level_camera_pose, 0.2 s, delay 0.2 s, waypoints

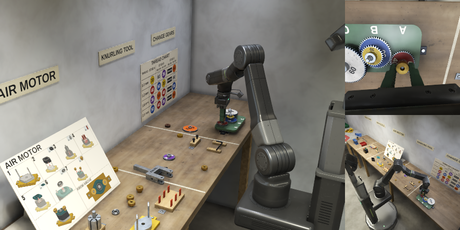R 276 770 1883, 0 100 0, -34 0 -94, 27. Base. Camera 836, 0 37 93, 100 -1 0
R569692721500600500466500406027 B500500500

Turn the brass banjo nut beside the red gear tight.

R569692720500600500415500447000 B500499500
